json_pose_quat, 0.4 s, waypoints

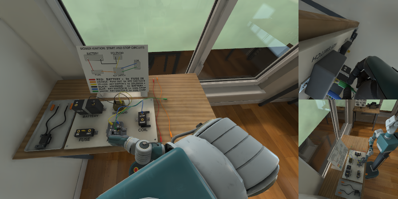R 350 51 93, 96 -10 -27, 8 99 -8, 0, tips 18 36 107, 19 56 108, 7 45 64, -10 43 57, -22 42 51. Base. Head -29 57. Camera 112 -36 645, 47 -26 -84, -48 -88 0
{"arm": {"position": [0.350, 0.051, 0.093], "rotation": [0.600, 0.007, 0.798, -0.054], "gripper": 0.000, "thumb": [0.018, 0.036, 0.107], "index": [0.019, 0.056, 0.108], "middle": [0.007, 0.045, 0.064], "ring": [-0.010, 0.043, 0.057], "little": [-0.022, 0.042, 0.051]}, "base": [0.000, 0.000, 0.000], "head": [-0.499, 1.001]}

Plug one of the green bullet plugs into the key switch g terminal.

{"arm": {"thumb": [0.018, 0.042, 0.104], "index": [0.020, 0.050, 0.105], "middle": [0.007, 0.045, 0.063]}, "head": [-0.498, 1.000]}
